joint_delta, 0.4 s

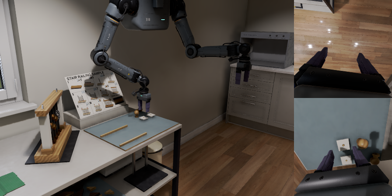R joints -17 24 -73 92 22 -63 -42, 37 -60 87, 0 0 -100, -99 -11 0, 60. L joints 22 4 8 80 2 -102 -11, 550 331 326, 0 0 -100, 0 100 0, 94. Torso joints 750. Camera 1301 -1176 698, -71 64 -30, 67 74 0

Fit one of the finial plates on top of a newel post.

R499492506481491512503500
